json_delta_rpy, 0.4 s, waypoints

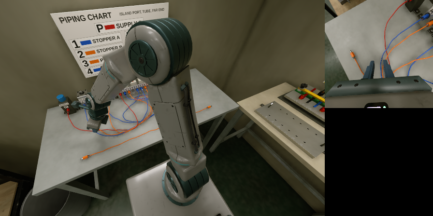R 438 287 96, 18 37 -91, 91 -42 0, 25. Base. Head -24 49. Camera -6 118 638, 60 -27 -76, -41 -91 0

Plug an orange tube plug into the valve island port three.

{"arm": {"position": {"x": -80.4, "y": 71.8, "z": -21.4}, "rotation": {"roll": 0.5, "pitch": 0.1, "yaw": 25.4}}}
